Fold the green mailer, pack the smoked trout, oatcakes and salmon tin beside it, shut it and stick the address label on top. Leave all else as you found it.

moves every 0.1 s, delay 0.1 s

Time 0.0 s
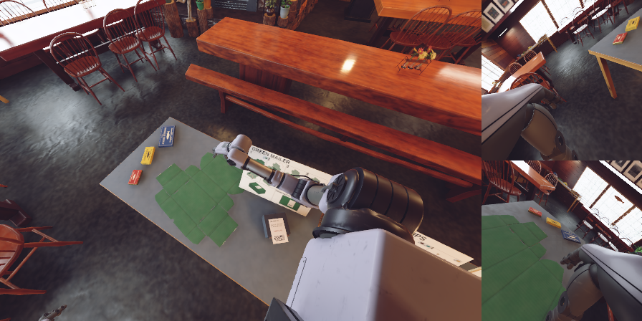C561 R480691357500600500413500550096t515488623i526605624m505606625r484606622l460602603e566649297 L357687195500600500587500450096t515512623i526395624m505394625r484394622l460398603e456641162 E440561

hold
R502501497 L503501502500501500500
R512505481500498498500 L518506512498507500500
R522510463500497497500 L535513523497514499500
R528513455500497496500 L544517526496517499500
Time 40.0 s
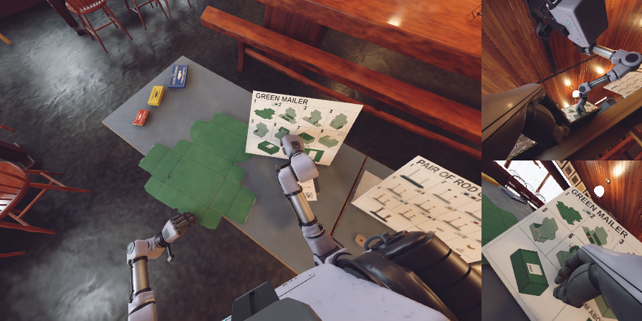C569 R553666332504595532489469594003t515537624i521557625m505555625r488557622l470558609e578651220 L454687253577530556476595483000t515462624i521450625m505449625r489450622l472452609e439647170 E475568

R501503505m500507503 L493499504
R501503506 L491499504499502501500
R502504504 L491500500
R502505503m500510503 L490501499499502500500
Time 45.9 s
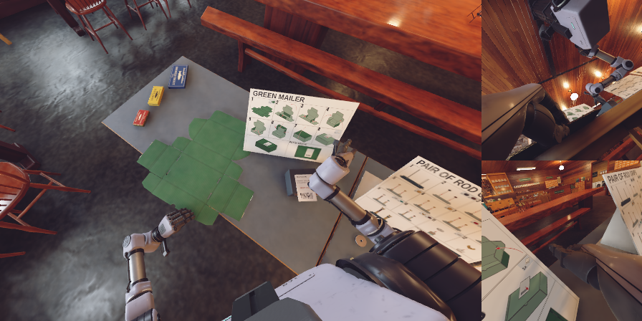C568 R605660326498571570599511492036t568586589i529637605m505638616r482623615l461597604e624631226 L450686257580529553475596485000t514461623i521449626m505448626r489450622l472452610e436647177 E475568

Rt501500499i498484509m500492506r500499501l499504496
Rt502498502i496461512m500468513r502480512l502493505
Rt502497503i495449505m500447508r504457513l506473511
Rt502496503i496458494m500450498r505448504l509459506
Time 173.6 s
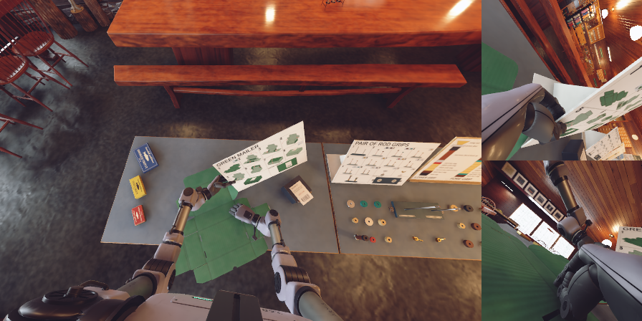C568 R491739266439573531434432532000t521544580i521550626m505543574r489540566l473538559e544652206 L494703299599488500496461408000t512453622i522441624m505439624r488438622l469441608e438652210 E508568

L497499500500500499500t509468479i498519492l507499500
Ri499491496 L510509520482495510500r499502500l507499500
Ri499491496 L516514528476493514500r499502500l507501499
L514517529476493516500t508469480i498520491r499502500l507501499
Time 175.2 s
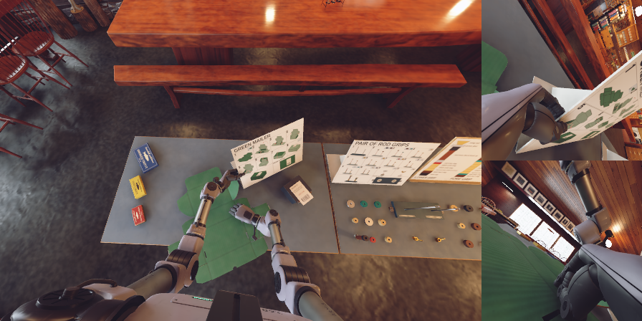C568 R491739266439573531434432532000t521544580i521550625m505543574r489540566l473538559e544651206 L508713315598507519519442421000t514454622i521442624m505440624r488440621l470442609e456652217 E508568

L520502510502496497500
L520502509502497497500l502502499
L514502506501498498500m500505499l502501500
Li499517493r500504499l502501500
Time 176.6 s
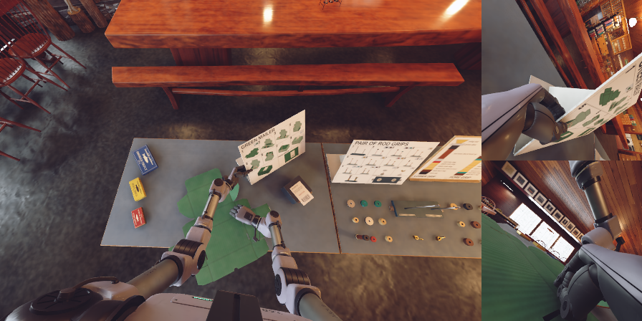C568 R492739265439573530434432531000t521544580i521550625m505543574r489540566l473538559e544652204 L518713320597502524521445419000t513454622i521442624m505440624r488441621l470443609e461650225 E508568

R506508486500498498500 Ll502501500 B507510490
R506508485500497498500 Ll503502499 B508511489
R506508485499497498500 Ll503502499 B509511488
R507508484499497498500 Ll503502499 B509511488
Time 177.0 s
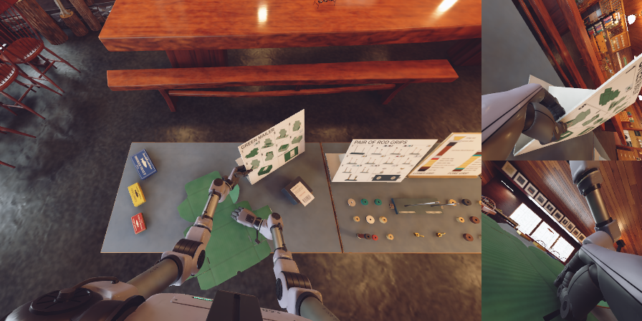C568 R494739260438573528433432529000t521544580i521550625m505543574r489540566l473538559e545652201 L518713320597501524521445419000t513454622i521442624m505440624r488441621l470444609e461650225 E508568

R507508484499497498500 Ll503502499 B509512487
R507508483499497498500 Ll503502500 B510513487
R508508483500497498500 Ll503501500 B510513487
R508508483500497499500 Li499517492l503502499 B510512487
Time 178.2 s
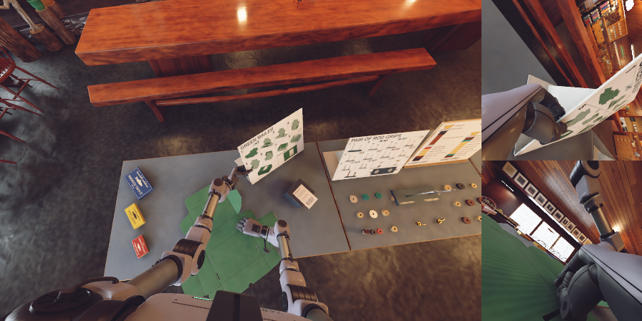C568 R501739246435573522430432521000t521544580i521550625m505543574r489540566l473538559e549652192 L518713320597501525521445419000t513454622i521442624m505440624r488441621l470444609e461650225 E508568

R504508491 Ll503501499 B504505495
R503508493500499498500 Ll503501499 B502503497
R503508494 Ll503501500 B501502498
Lt505468480l503501500
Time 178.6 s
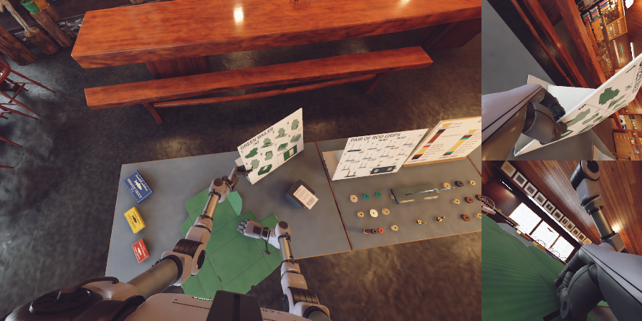C568 R502739244435573520430432521000t521544580i521550625m505543574r489540566l473538559e549652191 L518714320597501525521445419000t513454622i521442624m505440624r488441621l470444608e461650225 E508568

Ll503501499
Ll503502499
Ll503502499
Ll503501500
Lm500503500l503501500
Ri499490495 Ll503502499
Ll503502499
Lm500504499l503502499
Lr500502500l503501499
R500500499500500500500 L501500499500502500500l503501499
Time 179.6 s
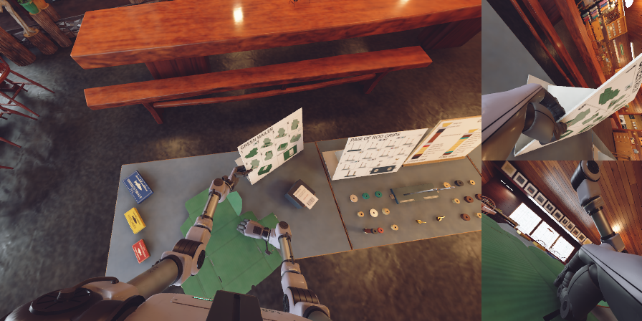C568 R502739244435573520430432521000t521544580i521550625m505543574r489540566l473538559e549652191 L518713320597501525521445419000t513454622i521442624m505440625r488441621l470445608e461650225 E508568

L501500500500507500500l503501500
L501501501500511500500t505468480r500504499l503501500
Ri499493497 L501501502500513500500m500505498l503501500
R502503498i500494497 L502501501500513500500l503501499
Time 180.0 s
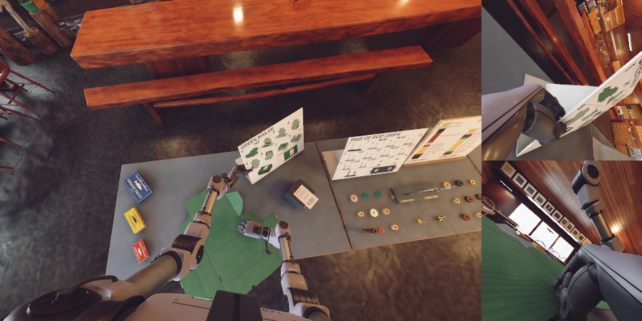C568 R501738244434573520430431521000t521544580i520546624m505543574r489540566l473538559e549652190 L518713320599502515513445417000t512454622i522441624m505439625r488440622l470445608e460650228 E508568

L502501501500514500500l503501500
Ri500495497 L502501500499514500500l503501500
Ri500496498 L501501501499514500500l503501500
L501501500500512500500l503500500
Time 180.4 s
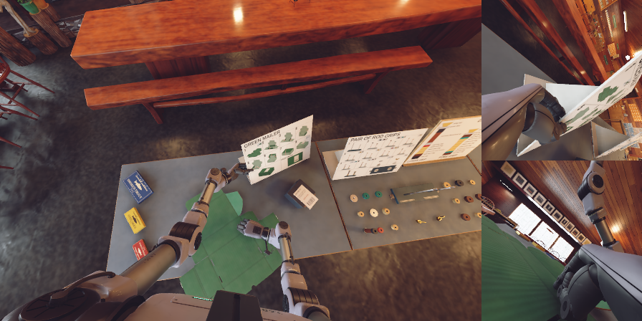C568 R501738244435573520430431521000t521544580i520546624m505543574r489540566l473538559e549652190 L519713321600502496498445417000t512454622i522441624m505439625r488440622l470445609e458648238 E508568

Ri500497498 L500501500500507500500l503499500
Ri500497498 Ll503499500
Ri500498499 L500501498l503499500
Ri500498499 Ll503500499
Ri500499499 L499502497500504500500l503500499
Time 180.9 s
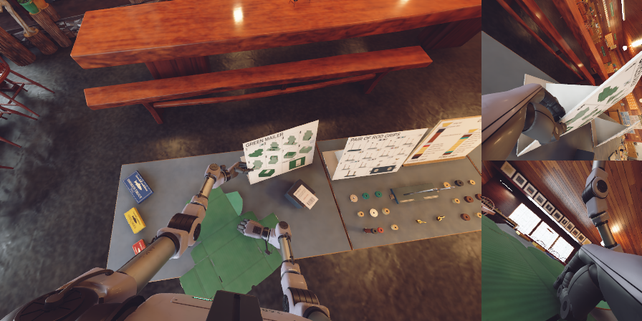C568 R501738244435573520430431521000t521544580i520546624m505543574r489540566l473538559e549652190 L519713321599502489492445417000t512454622i522441624m505439625r488440622l470445609e457646245 E508568

Ri500499499 L498502497500508500500l503501499
Ri500500499 L497502496499509500500l503501500
Ri500501500 L496502496i498519492m500507497r501505498l499498501
Ri500501500 L497502496500503500500
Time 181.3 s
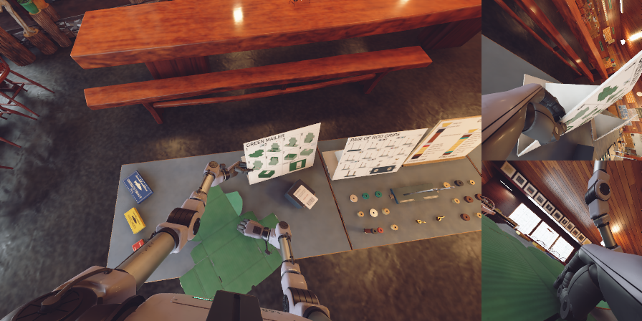C568 R502738244435573520430432521000t521544580i520547624m505543574r489540566l473538559e549652190 L519713320598502482486445418000t512454622i522441624m505439625r488440622l470445608e456643250 E508568

Ri500502500
hold
R500499499i500502500 Lt503479490i499511496m500504499r500503499
R500489499 Lt501496499i500502500m500501500r500501500
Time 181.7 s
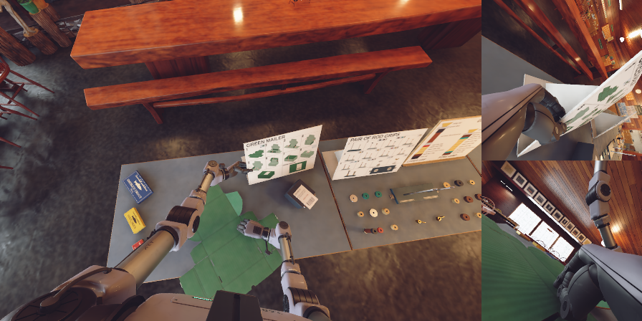C568 R502739244435573520430432521000t521544580i521548625m505543574r489540566l473538559e549652190 L519713320598502481485445418000t512454622i522441624m505439625r488440622l470443609e456643251 E508568

R500480498i500502500 L498502497t500501500i500499500m500499500r500499500
R500475498i500501501 Ll500499500
R507476502499502499500i500501500 L497501497t499500499i500499500m500498500r500498500
R526485509498507497500 L494500496t500500499i500499500l500498500
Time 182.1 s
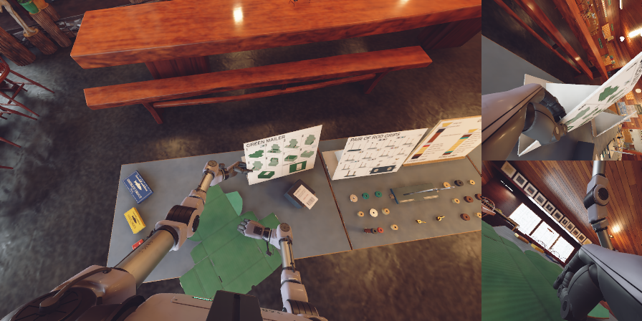C568 R502731244435573520429432521000t521544580i520547624m505543574r489540566l473538559e547651182 L518714320598502480484445418003t512457623i522439625m505438625r488439622l470443609e456643252 E508568

R543495514497511496500 L488500494t500503500i500496500m500496500r500496500l499496500
R550498517497513495500i500498499 L479500491t501514501i501491500m500493500r499493500l498493500
R550498517497514495500i500497499 L468498488t502519502i501486500m500490500r499490500l498491501
R547498516496514495500 L461493486t502520501i501486500m500488500r499489500l498490501
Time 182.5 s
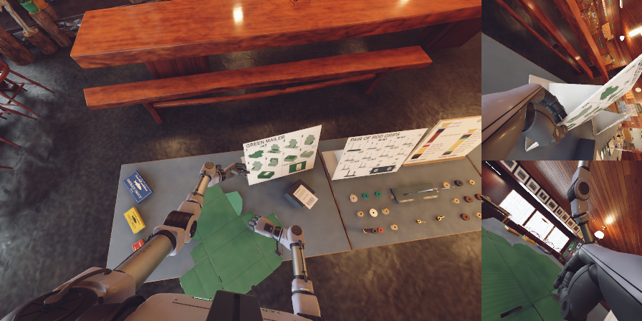C568 R519727250443578525429438534000t521544580i520547624m505543574r489540566l473538559e556649175 L513714317598502480484445418011t512460622i522435625m505434625r488435622l469439609e452646246 E508568

R549498518496514495500 L464492483502501501500t502516501i501488500m500488500r499489500l497488501
R549498518497513494500 L479497480507503504500t501512500i501492500m500491500r499492500l498489500
R551498518497513494500 L491502479512505507500i500496500l498491499
R550498517497513494500 L496504478514505509500t500504500i500500501m500499500
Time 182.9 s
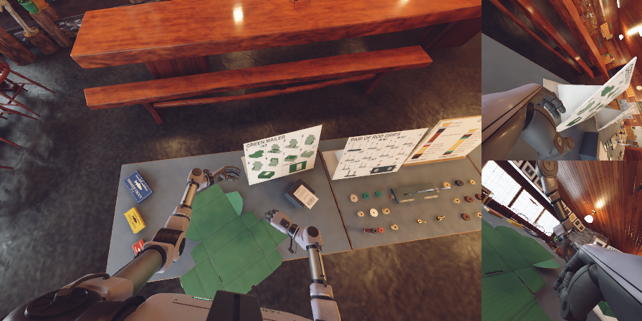C568 R540726258455584531433446551000t521544580i520545623m505543574r489540566l473538559e569648172 L499712310597507478484448416047t515482624i524419625m505420625r486422622l466425610e443651232 E508568

R541498514497511495500 L496504478514505509500m500502500
R522499508498507497500 L495505477514506509500i500503500
L496505477513506509500
R499501500 L495504477513506510500i500502500
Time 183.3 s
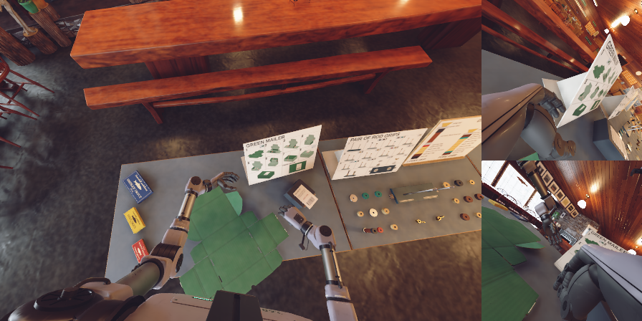C569 R557725263465588533438452563000t521544580i520545623m505543574r489540566l473538559e577646172 L497714300593526473483465408051t515486624i524419626m505420625r486421622l465420609e442652220 E508568

L496504476513506509500
L496504478513505509500
L495505478514505509500
L496505477513506509500
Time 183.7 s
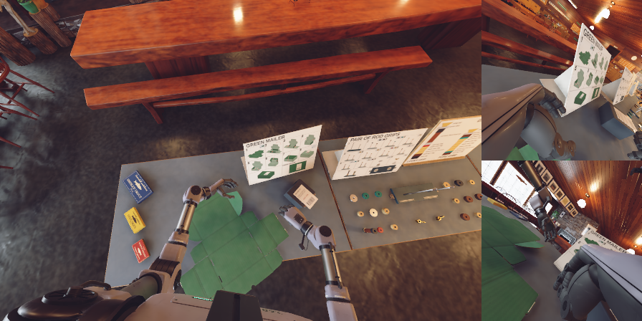C568 R557725263466588533439452563000t521544580i520545623m505543574r489540566l473538559e577645172 L494717290585545473480481404050t515486624i523421626m505420625r486421622l465420609e443652208 E508568

L497505476513506509500
L497504477514505509500
L496505476514506510500
L496505476513506510500
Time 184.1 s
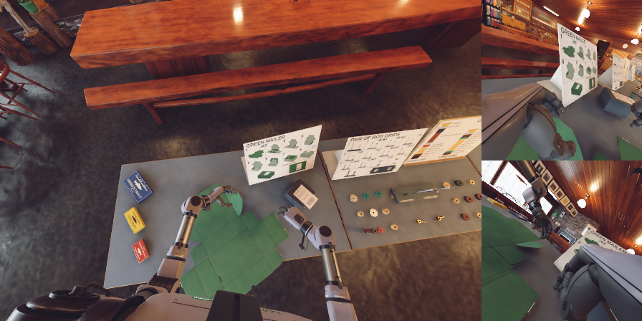C568 R557725263466588533438452563000t521544580i520545623m505543574r489540566l473538559e577645172 L492719280576561477473498404050t515486624i523421626m505420625r486421622l465420609e443651197 E508568

L496505476513506509500
L496505476514505509500
L496505476513505509500
L497505476513506509500
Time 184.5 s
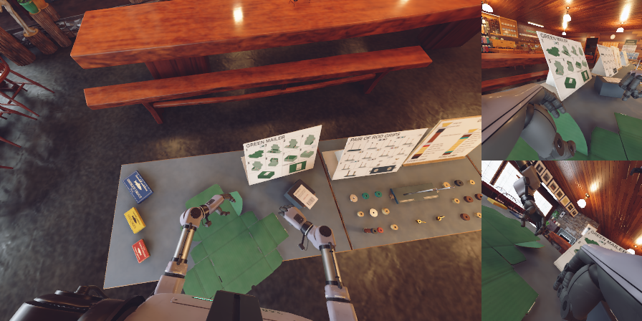C568 R557725263466588533438452563000t521544580i520545623m505543574r489540566l473538559e577646172 L490722270564576486464513408050t515486624i523421626m505420625r486421622l465420609e445648186 E508568

L497506476513506509500
L496506476513505509500
L496506475514505510500
L496506476514506510500
